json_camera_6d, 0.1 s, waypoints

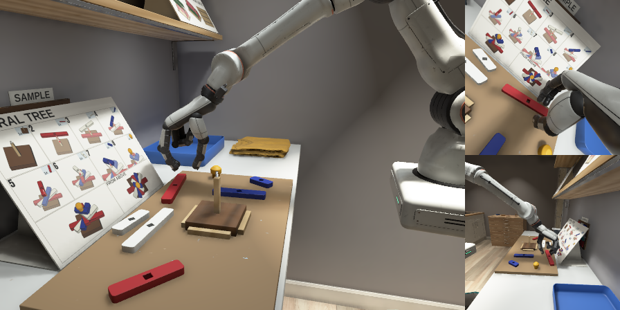R -132 23 882, 3 96 28, -100 0 8, 36, tips 22 39 175, 33 95 177, 9 96 176, -14 57 93, -30 56 83. Base. Camera 354, 0 -96 -28
{"arm": {"position": [-0.132, 0.023, 0.882], "rotation": [-0.075, 0.279, -0.957, -0.997, 0.005, 0.080], "gripper": 0.036, "thumb": [0.022, 0.039, 0.175], "index": [0.033, 0.095, 0.177], "middle": [0.009, 0.096, 0.176], "ring": [-0.014, 0.057, 0.093], "little": [-0.030, 0.056, 0.083]}, "base": [0.000, 0.000, 0.000]}

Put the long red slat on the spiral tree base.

{"arm": {"position": [-0.157, 0.050, 0.873], "rotation": [-0.066, 0.281, -0.958, -0.998, -0.011, 0.065], "gripper": 0.043, "thumb": [0.022, 0.034, 0.176], "index": [0.033, 0.099, 0.178], "middle": [0.009, 0.099, 0.177], "ring": [-0.014, 0.057, 0.094], "little": [-0.030, 0.056, 0.085]}, "base": [0.000, 0.000, 0.000]}
